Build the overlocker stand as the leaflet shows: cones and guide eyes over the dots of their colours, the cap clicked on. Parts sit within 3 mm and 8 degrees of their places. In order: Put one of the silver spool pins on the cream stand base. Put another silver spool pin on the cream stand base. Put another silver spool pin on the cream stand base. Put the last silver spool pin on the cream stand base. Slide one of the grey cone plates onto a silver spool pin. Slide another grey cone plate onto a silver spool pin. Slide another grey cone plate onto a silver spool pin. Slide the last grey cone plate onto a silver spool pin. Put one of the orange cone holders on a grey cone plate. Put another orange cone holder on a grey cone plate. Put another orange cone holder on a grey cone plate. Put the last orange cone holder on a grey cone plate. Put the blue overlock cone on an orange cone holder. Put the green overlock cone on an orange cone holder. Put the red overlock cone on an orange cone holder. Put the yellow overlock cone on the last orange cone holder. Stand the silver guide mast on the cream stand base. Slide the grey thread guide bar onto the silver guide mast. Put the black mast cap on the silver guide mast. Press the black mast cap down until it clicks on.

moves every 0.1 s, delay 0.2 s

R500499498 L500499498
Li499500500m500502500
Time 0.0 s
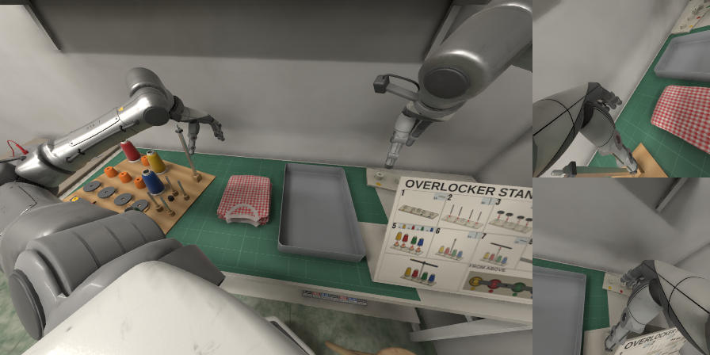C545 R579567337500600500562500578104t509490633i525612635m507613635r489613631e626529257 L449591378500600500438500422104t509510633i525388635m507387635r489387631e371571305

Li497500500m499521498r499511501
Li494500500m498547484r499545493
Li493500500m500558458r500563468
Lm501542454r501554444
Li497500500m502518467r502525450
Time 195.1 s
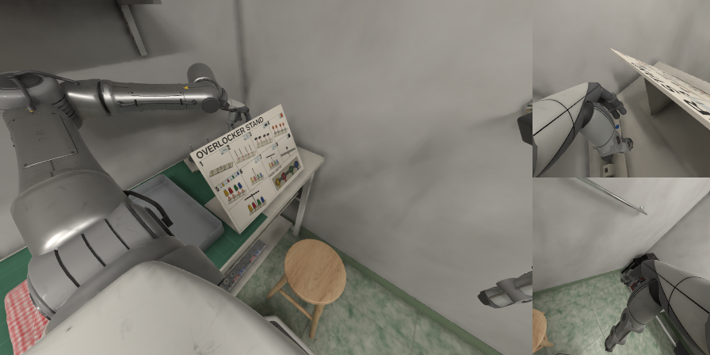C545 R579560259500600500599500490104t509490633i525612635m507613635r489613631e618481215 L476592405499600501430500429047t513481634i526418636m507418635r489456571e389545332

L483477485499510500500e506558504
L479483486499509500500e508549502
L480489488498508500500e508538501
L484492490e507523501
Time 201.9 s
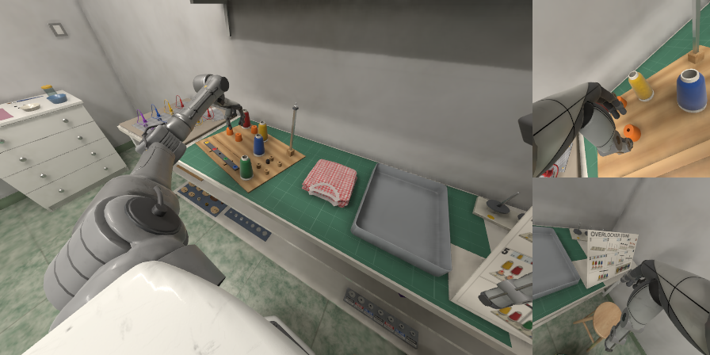C545 R579560259500600500599500490104t509490633i525612635m507613635r489613631e618481215 L462616457500600499431499428047t513481634i526418636m507418635r489456571e428578356

L500514502
L500505500501499500500
hold
L501499498
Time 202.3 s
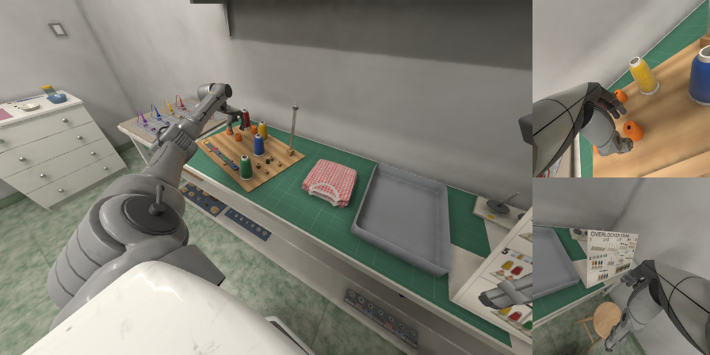C545 R579560259500600500599500490104t509490633i525612635m507613635r489613631e618481215 L462623460500600500431500427047t513481634i526418636m507418635r489456571e432580357

hold
hold
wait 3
L500498497
hold
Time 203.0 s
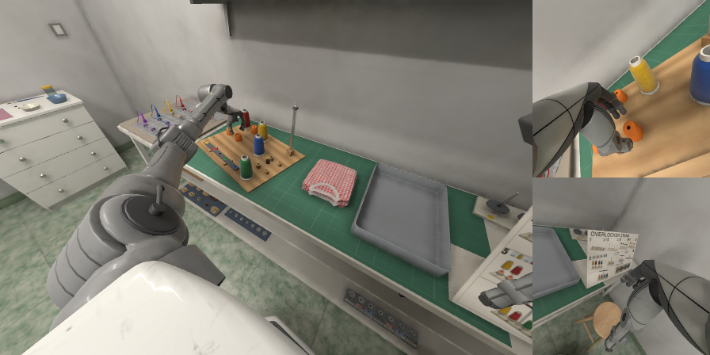C545 R579560259500600500599500490104t509490633i525612635m507613635r489613631e618481215 L462623460500600500431500427047t513481634i526418636m507418635r489456571e432580357

hold
hold
L500502499
L500507499
L501512499
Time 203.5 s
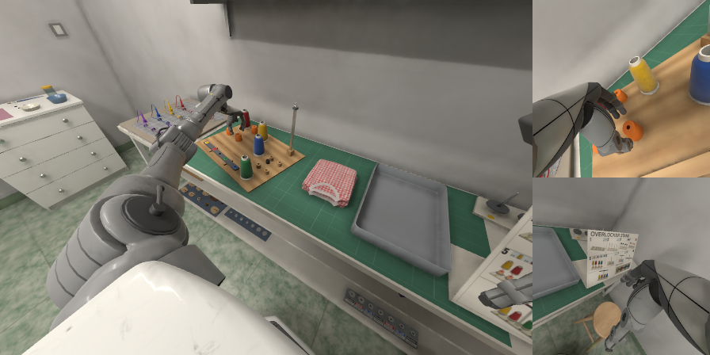C545 R579560259500600500599500490104t509490633i525612635m507613635r489613631e618481215 L462623460500600500431500427047t513481634i526418636m507418635r489456571e432580357

L501515498t500497500i500503500m500502500
L500513498t501494500i500506500m500505500
L500509498i500506500m500505500
L500504498t501495500i500506500m500505500
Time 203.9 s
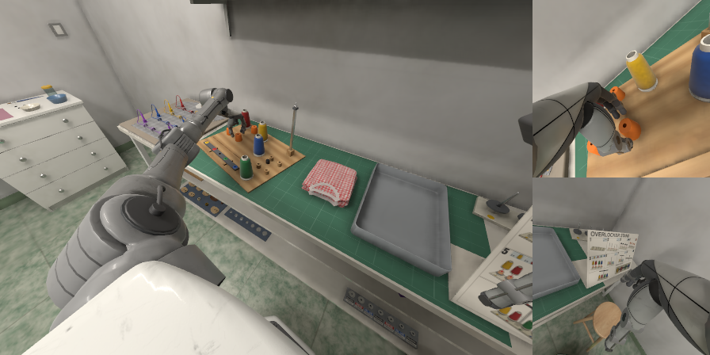C545 R579560259500600500599500490104t509490633i525612635m507613635r489613631e618481215 L462629460500600500431500427044t514480634i526420636m507419635r489456571e433582357

Lt501496500i500506500m500505500
Lt501496500i500506500m500505500
Lt500501500i500502500m500505500
Lm500505500
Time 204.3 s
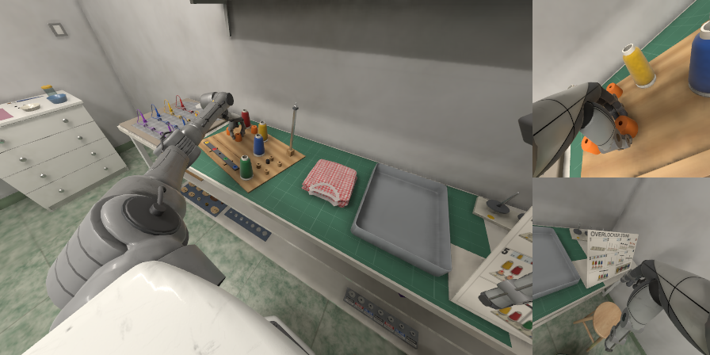C545 R579560259500600500599500490104t509490633i525612635m507613635r489613631e618481215 L462631460500600500431500427032t514474634i526427636m507425635r489456571e434583357

Lt500496499i499504499m500501499
Lt501488498i499507499m500502499r500500499
Lt501486497i499507498m500502498r500500497
Lt501487498m500504499
